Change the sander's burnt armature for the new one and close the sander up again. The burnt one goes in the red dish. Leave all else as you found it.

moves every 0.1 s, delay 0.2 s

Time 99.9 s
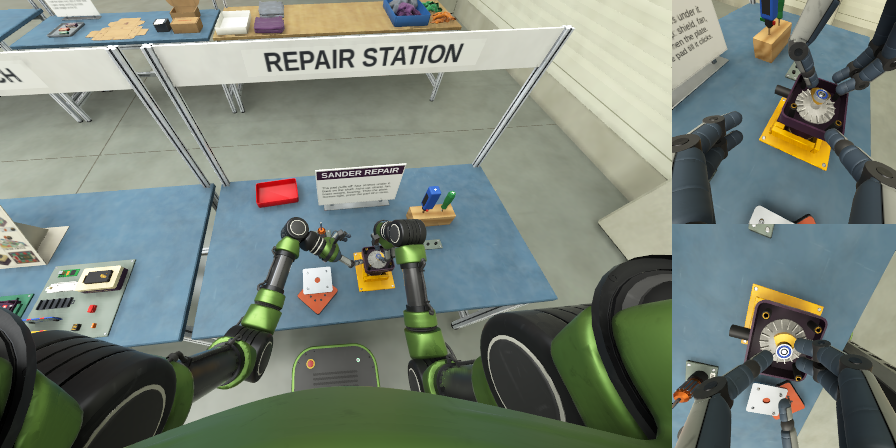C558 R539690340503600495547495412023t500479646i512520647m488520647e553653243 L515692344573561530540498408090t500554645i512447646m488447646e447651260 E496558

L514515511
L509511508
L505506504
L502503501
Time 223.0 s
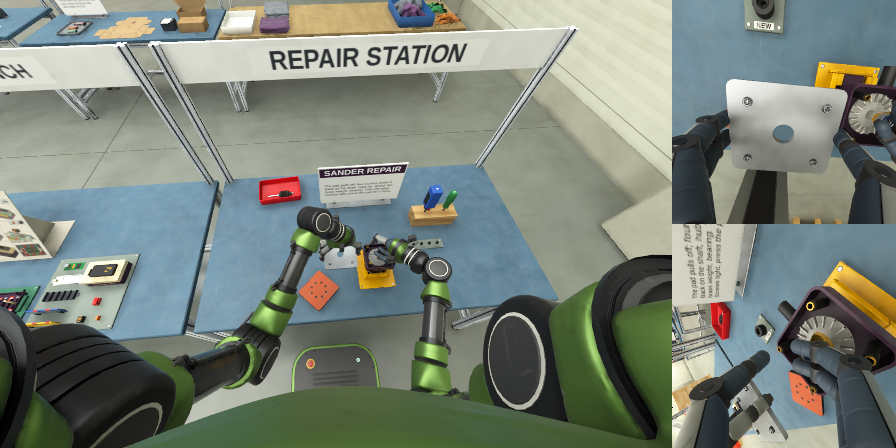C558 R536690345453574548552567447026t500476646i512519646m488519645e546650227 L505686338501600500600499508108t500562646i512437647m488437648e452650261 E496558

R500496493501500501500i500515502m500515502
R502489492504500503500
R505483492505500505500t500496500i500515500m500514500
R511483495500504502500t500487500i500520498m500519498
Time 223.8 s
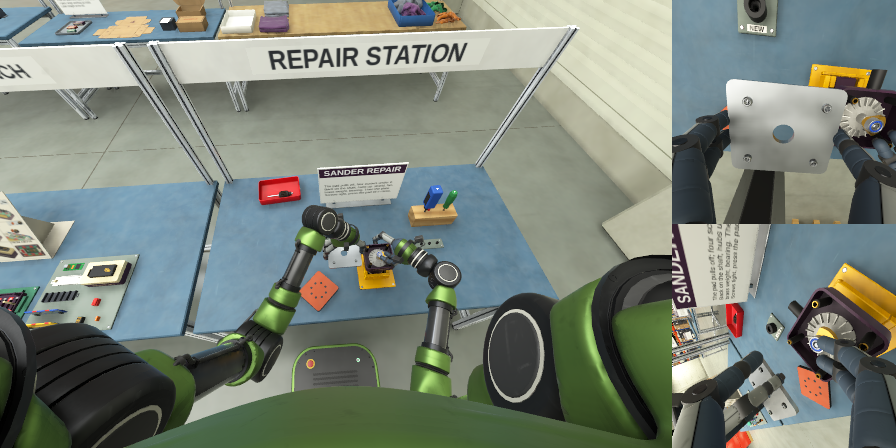C558 R539683342452572551548570446062t500466646i512545647m488545647e544650224 L506686338501600501600499508108t500562646i512437647m488437648e452650260 E496558

R532499505479515486500
R532501504479515486500
R532502504479515486500m500499500
R530505503480515487500
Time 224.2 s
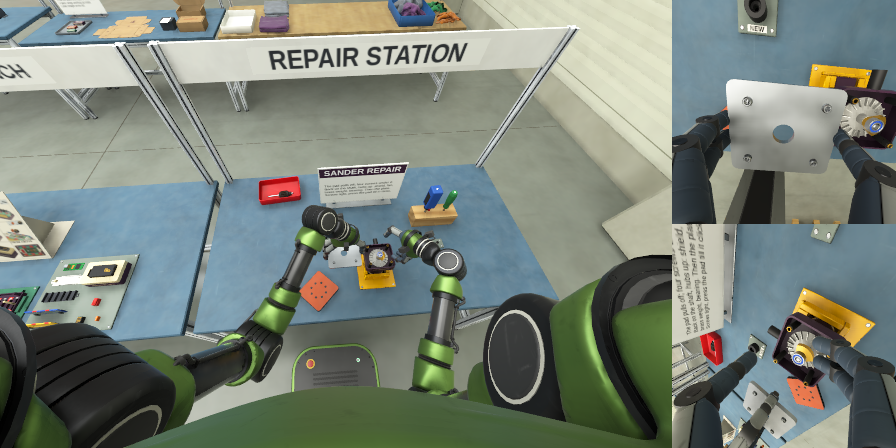C558 R550683344471588538545548425060t500461646i512539647m488539647e546651228 L506686338501600501600499508108t500562646i512437647m488437648e452650260 E496558

R529509502480515487500
R529515500483513490500
R529520499485510493500
R527524497488508495500
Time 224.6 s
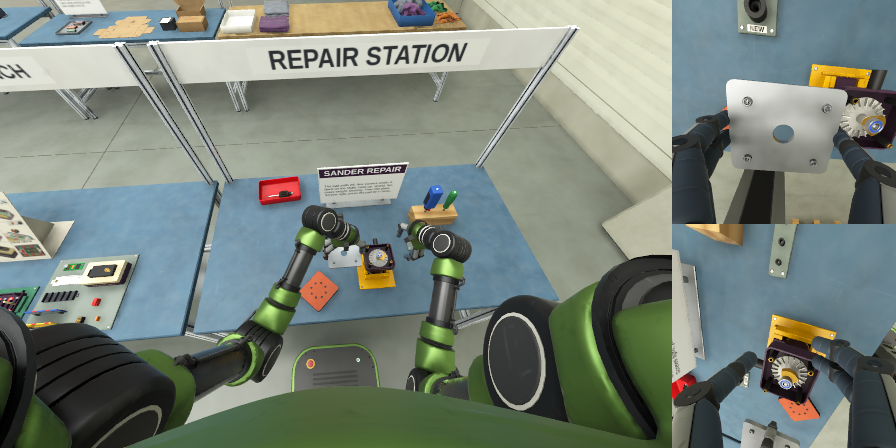C558 R562686345492598516534517408060t500461646i512538647m488539647e550653239 L506686338501600501600499508108t500562646i512437647m488437648e452650260 E496558

R523524497490506496500
R514517497
hold
hold
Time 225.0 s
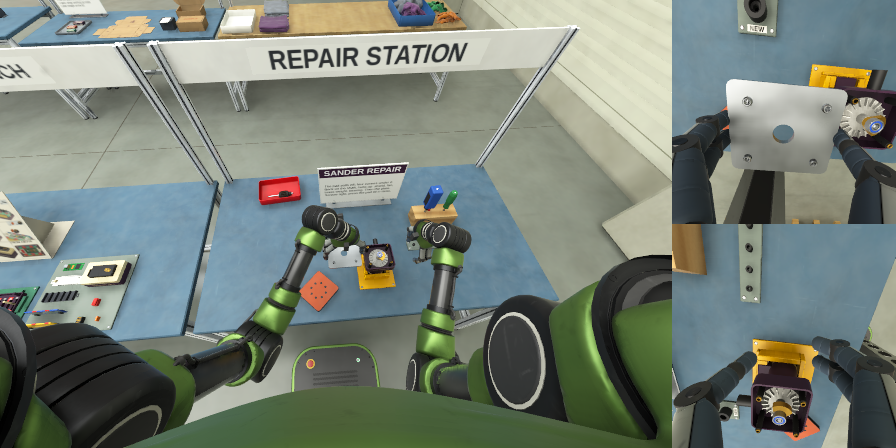C558 R571694344499600502526502403060t500461646i512538647m488538647e552653244 L506686338501600501600499508108t500562646i512437647m488437648e452650260 E496558

hold
hold
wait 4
R495504498499503506500 L512499500
R490508498497505511500 L524500502
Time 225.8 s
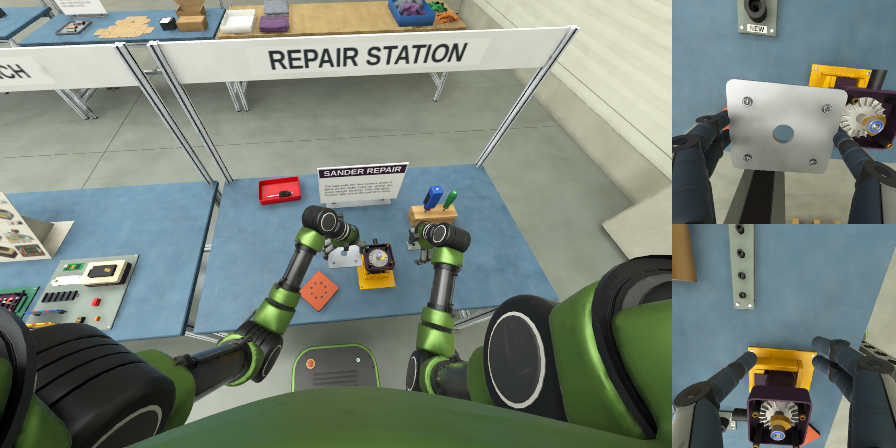C558 R572695344500600501525501403060t500461646i512538647m488538647e552653244 L506686338501600501600499508108t500562646i512437647m488437648e452650260 E496558

R486512497496508516500 L538500503
R484514498496509518500 L544500504500500500500
R484514497496508518500 L547500503
R486512498497507516500 L547500503
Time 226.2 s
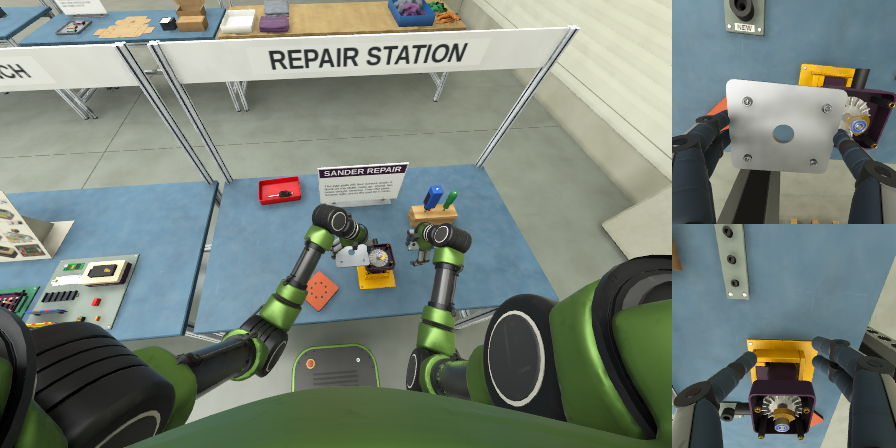C558 R569698343487599498519501402060t500461646i512538647m488538647e552653245 L515686339500600501600500508108t500562646i512437647m488437648e455649263 E496558

R491507498498505510500 L546500503
L544501503
L533506502
L522510501500499499500
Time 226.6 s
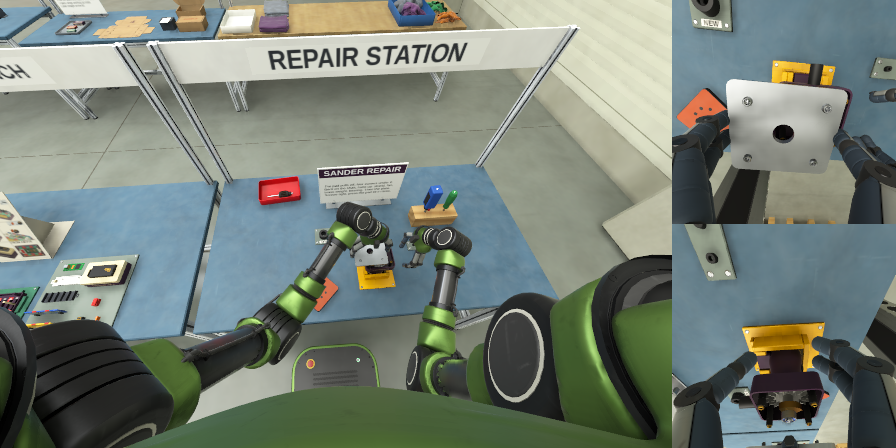C558 R564702343470595496511500401060t500461646i512538647m488538647e552653246 L533687340500600501600500508108t500562646i512437647m488437648e464645270 E496558

L510513500
L503511500
L499507499
hold
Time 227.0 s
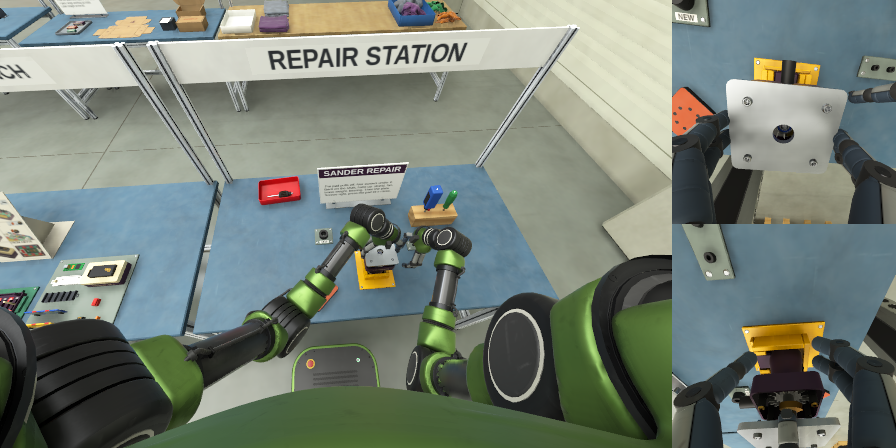C558 R564702343470595496511500401060t500461646i512538647m488538647e552653246 L539691341500600500600500509108t500562646i512437647m488437648e467644271 E496558

hold
R499499499
hold
hold
L499499499
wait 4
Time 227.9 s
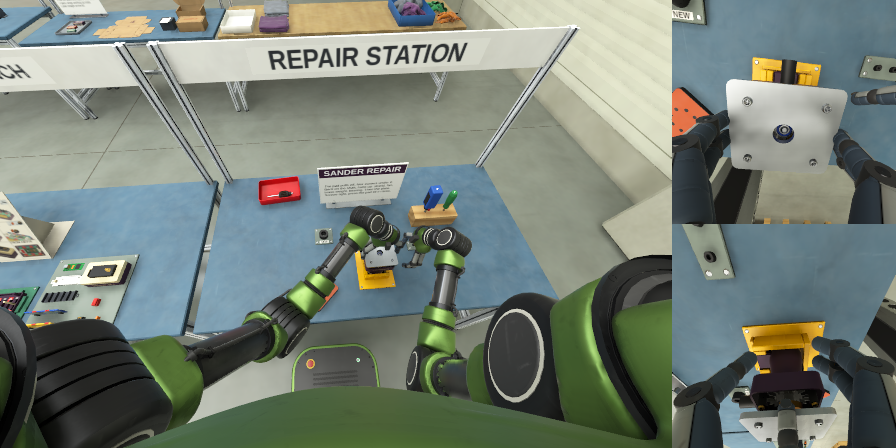C558 R564702343470595496511500401060t500461646i512538647m488538647e552653246 L539692341501600500600499509108t500562646i512437647m488437648e467644271 E496558

L499498498
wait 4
L499500499
hold
L499500499
L499500499
hold
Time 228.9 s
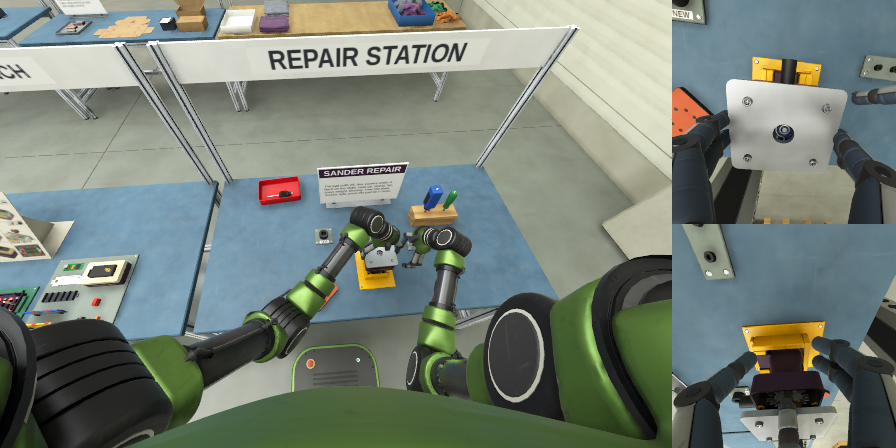C558 R564702343470595496511500401060t500461646i512538647m488538647e552653246 L539693341501600500600499509108t500562646i512437647m488437648e467644271 E496558

L499500499500498500500
L499499499500496500500
hold
L499499498
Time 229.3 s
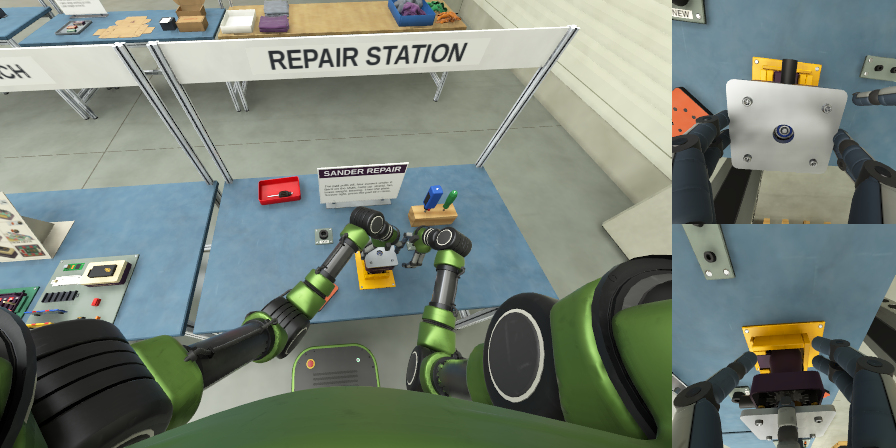C558 R564702343470595496511500401060t500461646i512538647m488538647e552653246 L539693341501600500599499511108t500562646i512437647m488437648e467644271 E496558

L499499498501504500500
L499499498501508500500
L499499499
hold
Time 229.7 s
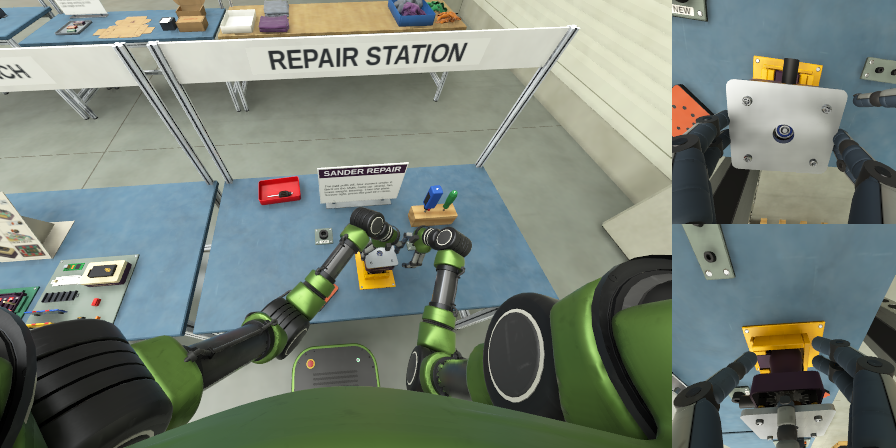C558 R564702343470595496511500401060t500461646i512538647m488538647e552653246 L539693340501600501599499510108t500562646i512437647m488437648e467644271 E496558

L499499499500498500500
L499499499500495500500
hold
L499499499500499500500
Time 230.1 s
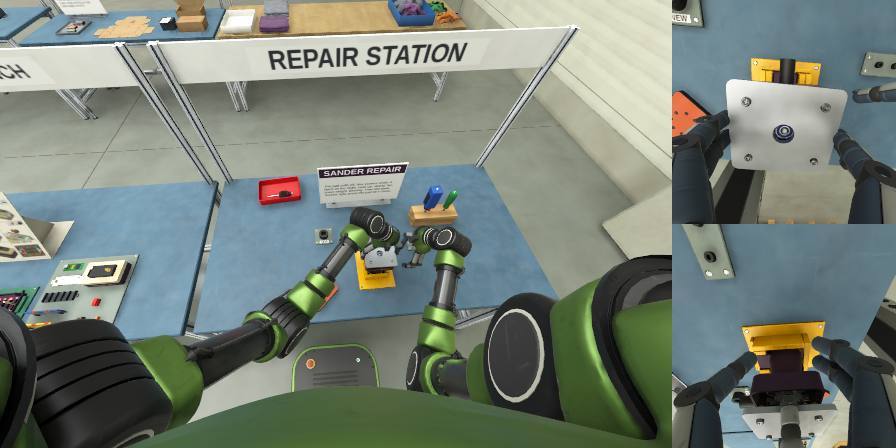C558 R564702343470595496511500401060t500461646i512538647m488538647e552653246 L539693340501600501600499507108t500562646i512437647m488437648e467644271 E496558

L499499499
hold
L499499499
hold
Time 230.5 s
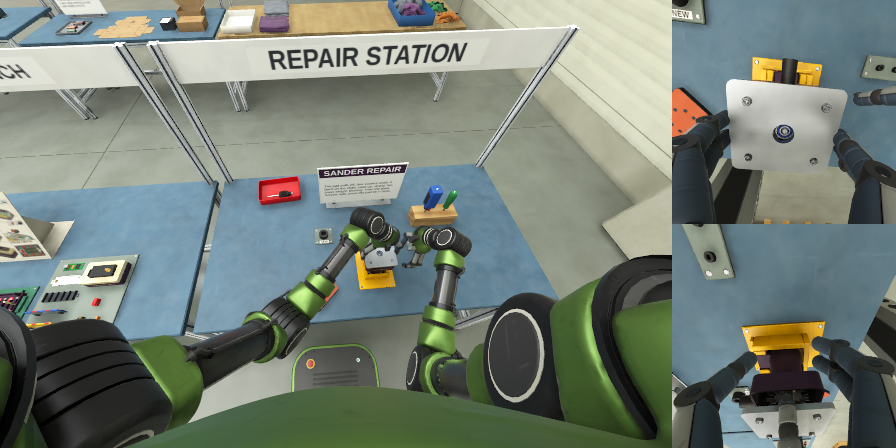C558 R564702343470595496511500401060t500461646i512538647m488538647e552653246 L539693341500600501600499509108t500562646i512437647m488437648e467644271 E496558

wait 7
L500499499
Lt500471501i500526502m500524502
hold
L500498499
hold
hold
hold
hold
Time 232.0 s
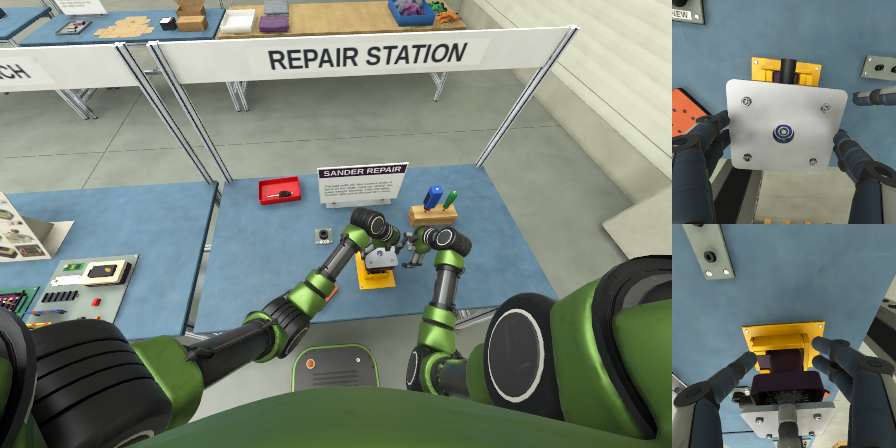C558 R564702343470595496511500401060t500461646i512538647m488538647e552653246 L539693341500600501600499509108t500562646i512437647m488437648e467644271 E496558

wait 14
L499499498
L499500498
hold
L499500499
L499500499
hold
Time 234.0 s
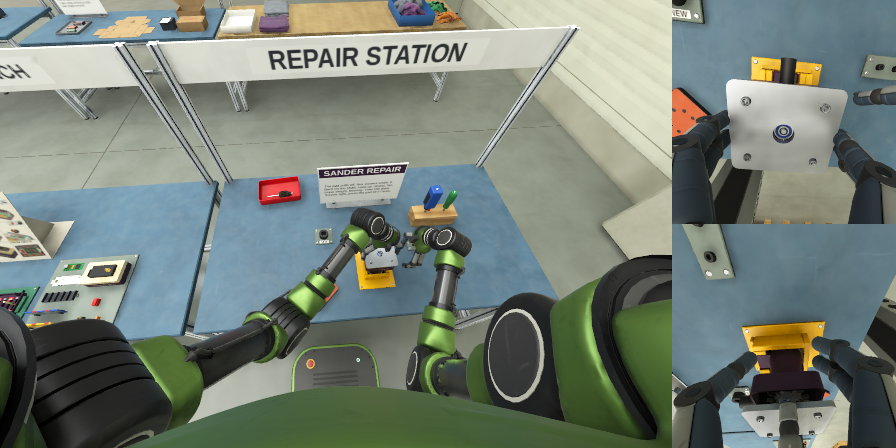C558 R564702343470595496511500401060t500461646i512538647m488538647e552653246 L539694340500600501600499509108t500562646i512437647m488437648e467644271 E496558

hold
L499500499
hold
hold
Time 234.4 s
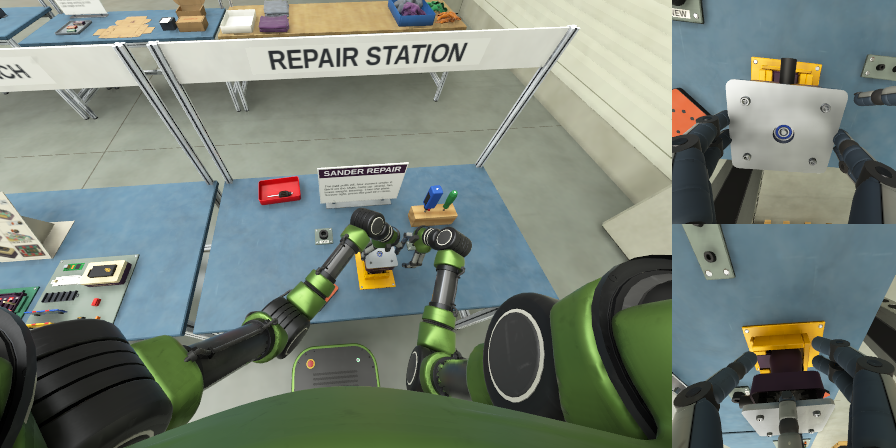C558 R564702343470595496511500401060t500461646i512538647m488538647e552653246 L539694340500600501600499509108t500562646i512437647m488437648e467644271 E496558

hold
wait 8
R506489505501500498500t500497500i500503500m500503500
R513479513501500495500
R523465522501500492500t500497500m500502500 L498499499500499499500
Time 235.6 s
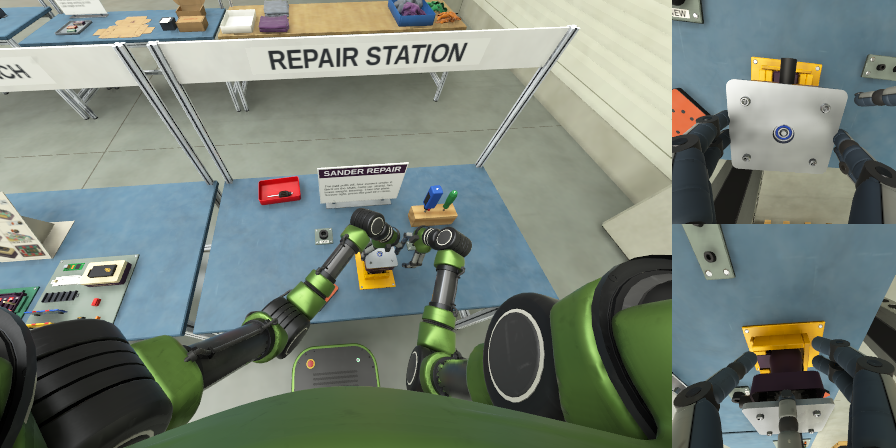C558 R564702343470595496511500401061t500461646i512539647m488539647e552653246 L539694341500600501600499509108t500562646i512437647m488437648e467644271 E496558

R529458528501500490500 L499499500500498499500
R533452532502500489500 L499500499500499500500
R534451532502500488500 L499500499500501500500
R534450532502500488500 L499500499500503500500
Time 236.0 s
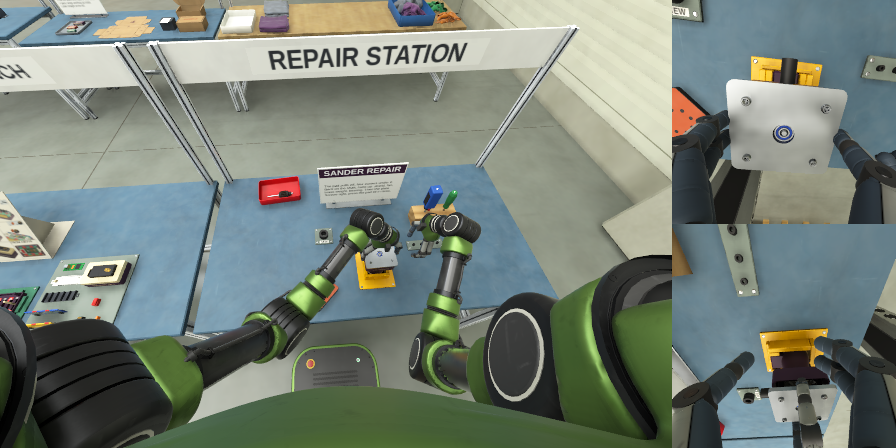C558 R574689352480598498511500401065t500458646i512541647m488541647e556652257 L539695341501600501599499510108t500562646i512437647m488437648e467644271 E496558

R533452534501500488500 L499499499500503500500
R531457539501500489500 L499499499500501500500
R528465545501500490500 L499499499500499500500
R524476551 L499499499500498500500
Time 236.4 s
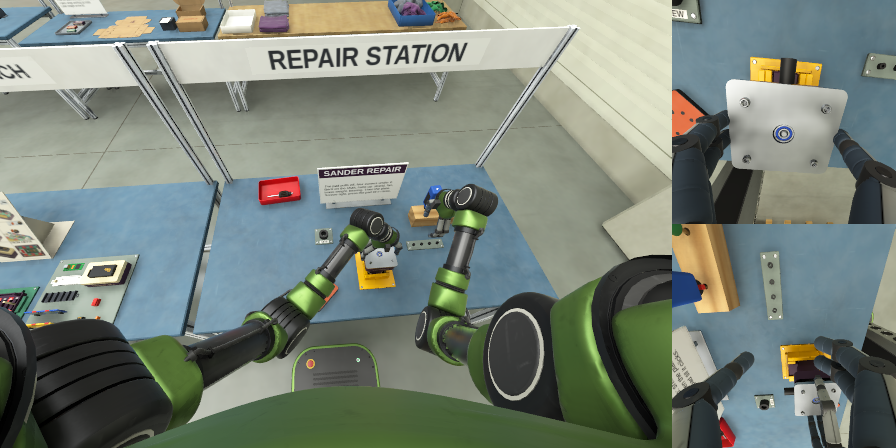C558 R584675362492600499511500401066t500458646i512541647m488541647e560650268 L539695341501600500600499507108t500562646i512437647m488437648e467644271 E496558

R520487555501501496500 L499499499500498500500
R517494557501502499500
R514498557 L499500498500500500500
R511499550501502500500
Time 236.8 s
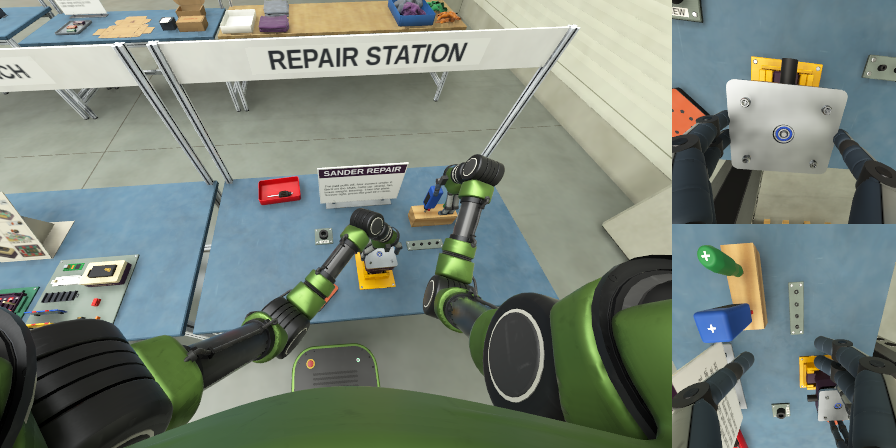C558 R594667383499600500510500401066t500458646i512541647m488541647e568641289 L539695340501600500600499510108t500562646i512437647m488437648e467644271 E496558

R508500541
R505500524
R502499511
hold
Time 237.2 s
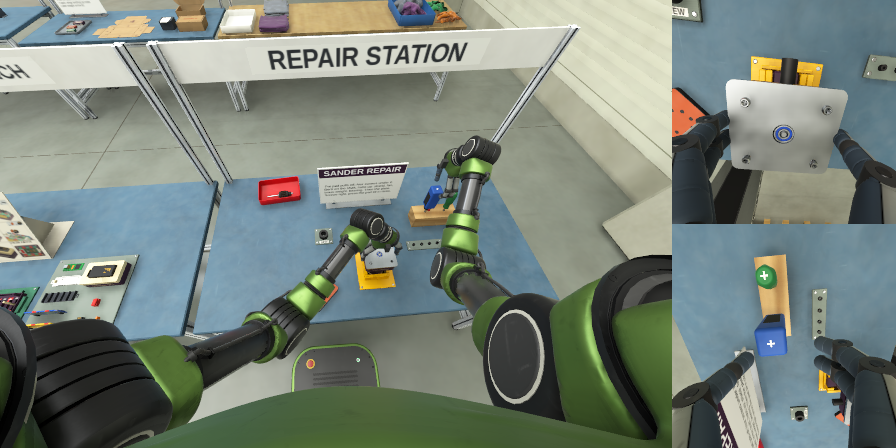C558 R598667398499600500508500400066t500458646i512541647m488541647e572633301 L539695340501600500600499509108t500562646i512437647m488437648e467644270 E496558

hold
hold
hold
hold
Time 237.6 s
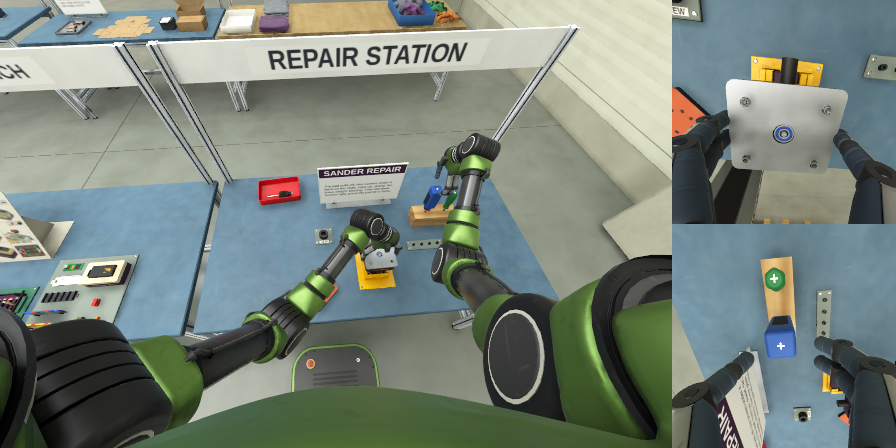C558 R598667399499600500508500400066t500458646i512541647m488541647e572633302 L539695340501600500600499509108t500562646i512437647m488437648e467644271 E496558

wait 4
R498498498
hold
hold
hold
R498510500t500503500i500497500m500497500 L499500499t500478502i500520502m500517502
R498523501500500499500t500511499i500492499m500492499 Lt500493501i500507501m500506501
R498535501499500499500t500502500i500497500m500498500 Lt500501500i500499500m500499500
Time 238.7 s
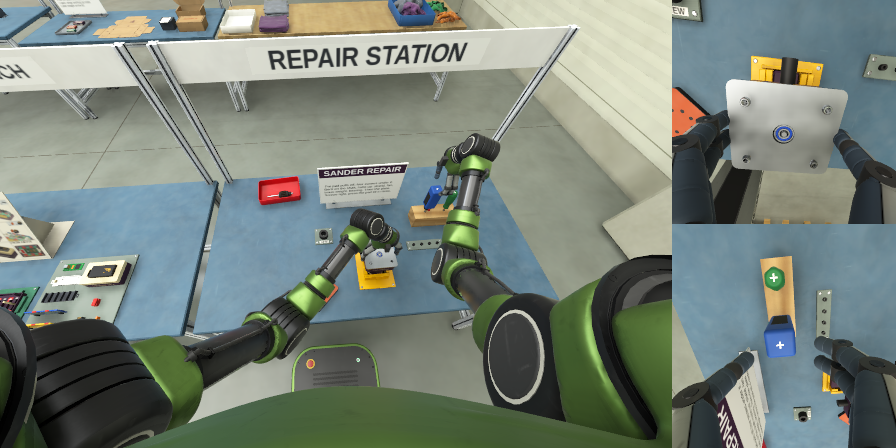C558 R598667399499600500508500400066t500458646i512541647m488541647e572633301 L539695340501600500600499509108t500562646i512437647m488437648e467644271 E496558

R498539501t500499500 L499499499t500502500i500498500m500498500
R499544501i500502500 L499493499t500503500i500497500m500497500
R499546500t500501500i500499500m500499500 L499485499t500492502i500507502m500505501
R499544499t500512498i500491499m500491499 L497475499t500470502i500523503m500522503
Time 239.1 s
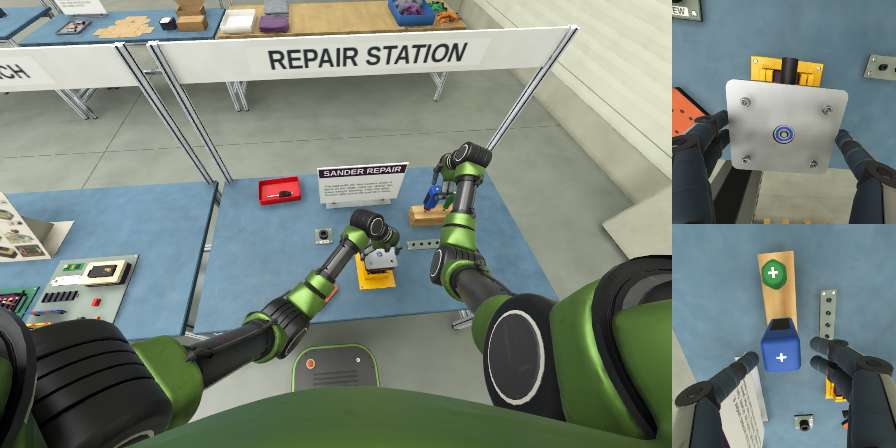C558 R598677399500600499508499400057t500462645i512537647m488537647e571633301 L539695340501600500600499509113t500565646i512435647m488435647e467644271 E496558

R499537498t500503500i500497500m500497500 L493468498500502500500t500451496i500538500m500537501
R499528498t500513497i500489498m500489498 L480466495500506500500t500456493i500535498m500534499
R499520498t500503501i500497500m500497500 L466467492500512500500t500467487i500530493m500532492
R499511498t500500501i500496500m500496500 L454469490500515500500t500525501i500486499m500487498
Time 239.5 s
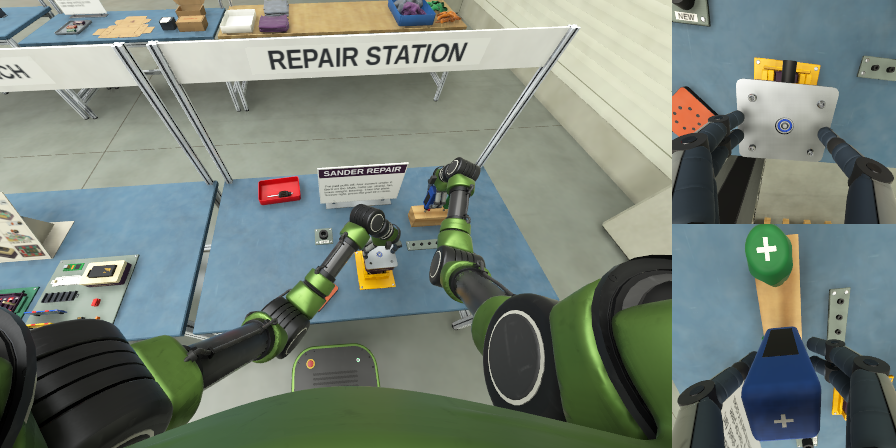C558 R598694399500600499508499400048t500468645i512532646m488533646e571634300 L538687340501600500600499508050t500529646i512462649m488461650e466644271 E496558

Rt500498501i500501501m500501501 L450471489500517500500t500541505i500471501m500472500
Rt500517495i500489498m500489498 L456475491500515500500i500471501
Rt500534485i500476492m500476492 L465481492500512500500
Rt500543476i500468487m500468487 L482485492505509498500m500495499
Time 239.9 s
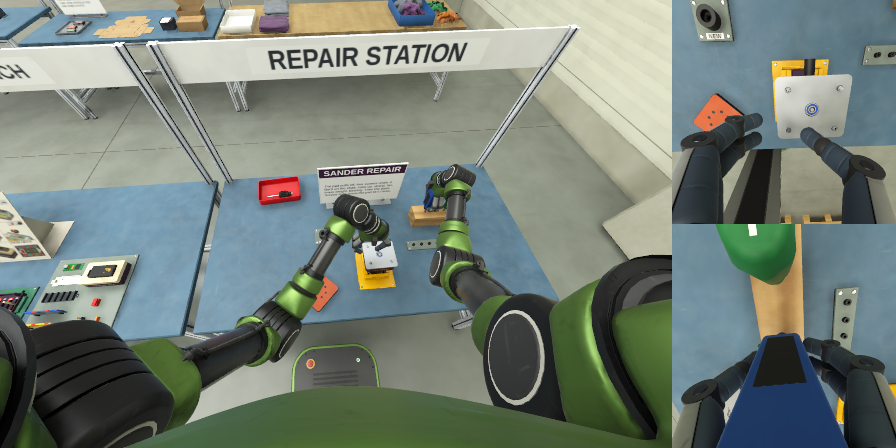C558 R598698400500600500508500400042t500469645i512528646m488529646e571634300 L525678338501600501600499494058t500537645i512461647m488461648e461646269 E496558

R500497499t500541477 L496487490512507496500
R499486498t500542477i500467487m500468487 L507486487520507493500
R499471498i500467486 L512485484525508491500
R499453499 L513483483528508489500
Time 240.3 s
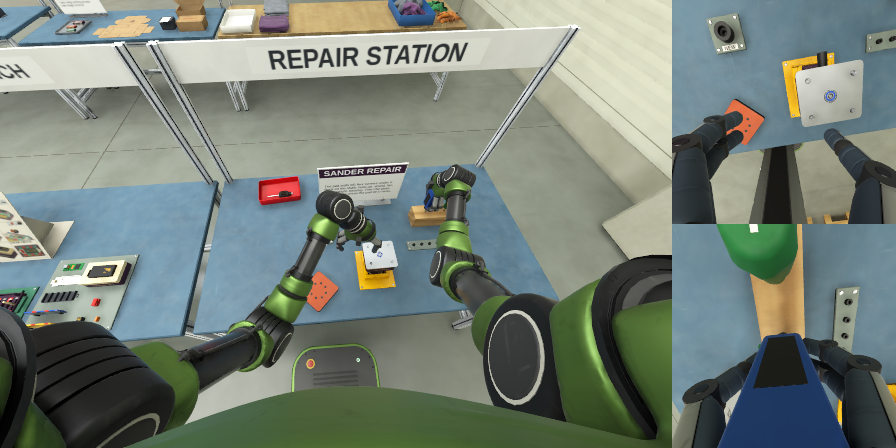C558 R598698399500600500508500400035t500473644i512526646m488526646e571634300 L517672335504600506598497481089t500554646i512447646m488447647e457648265 E496558

R498443498 L513483482528509489500
R498437498 L513483483529509489500
R495439496500499500500 L513483484529509489500
R487447487500493500500 L514484485529509488500
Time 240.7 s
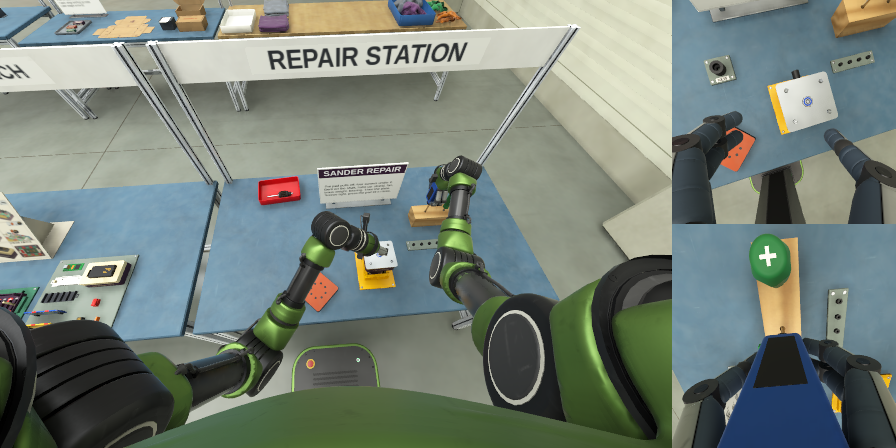C558 R597684399500600500508500400035t500473644i512525646m488525646e571634300 L523666331519590538595494469090t500554646i512447646m488447647e448652249 E496558

R476459475500485500500 L514485486529509488500
R465472463499477500500 L513487487529509488500
R458481455499473500500 L513488489529509489500
R454486452499471500500 L512491492528509489500
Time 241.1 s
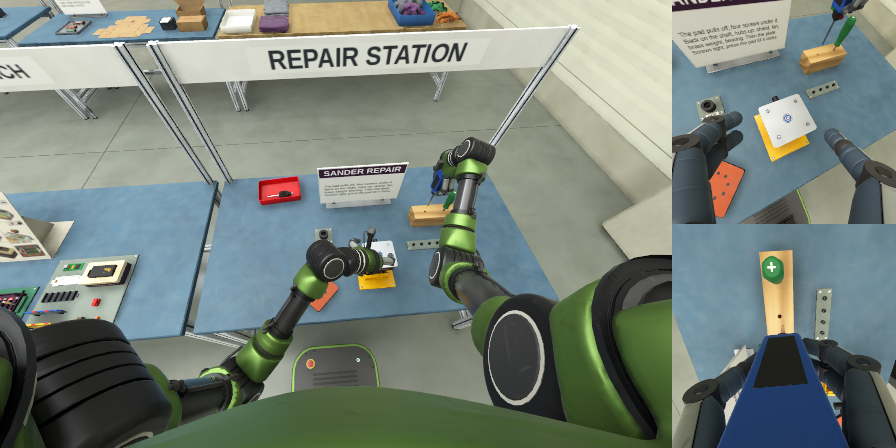C558 R593667394500600500518500402035t500473644i512525646m488525646e569637297 L528660326536569563590494456090t500554646i512447646m488447647e438653236 E496558

R453488451500471500500 L513494498527508489500
R453489451500471500500 L518498507519505492500
R453490451499471501500 L524501516511503495500
R454490451499471501500 L527505525
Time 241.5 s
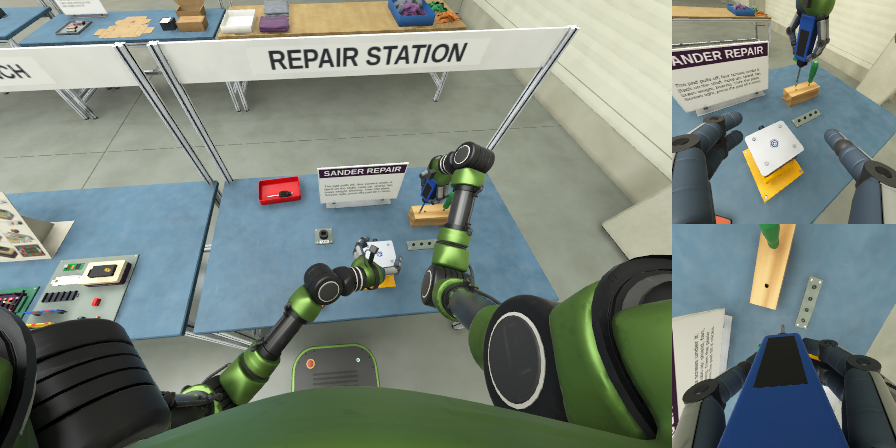C558 R578662379501600500549500413035t500473644i512525646m488525646e564643287 L534656325550540577584498446090t500554646i512447646m488447647e433652231 E496558

R457490454499472501500 L525509529
R463491460499476500500 L522512530
R471493469499482500500 L519512528
R482495481499489500500 L517511527
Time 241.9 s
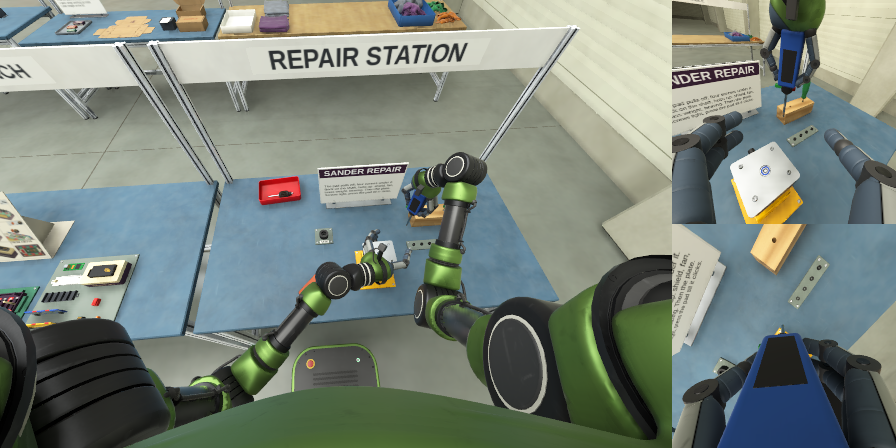C558 R565659365501600500573500431035t500473644i512525646m488525646e560647280 L542658332552534578583499445090t500554646i512447646m488447647e439653237 E496558

R491497491 L517511526
L518512528
L519513528
R499499499500500501500 L518512528
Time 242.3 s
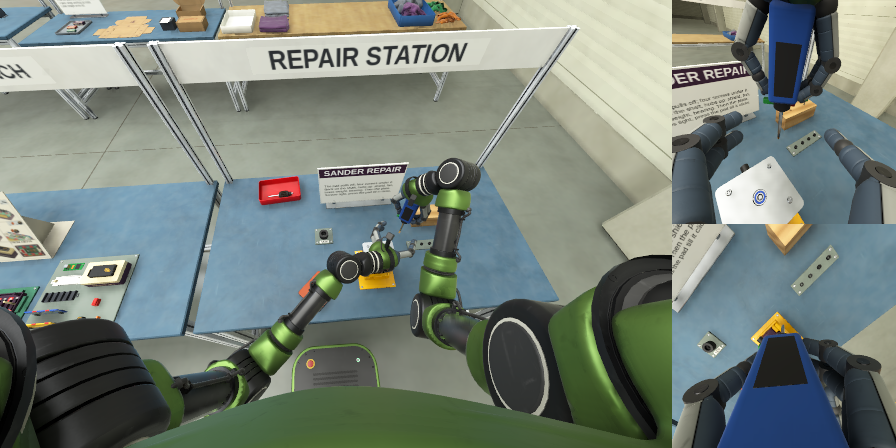C558 R557657357501600500583499444035t500473644i512525646m488525646e558648276 L549663344552534578583499445090t500554646i512447646m488447647e449652247 E496558

L516510525
R499498498 L510506516
hold
L500500500
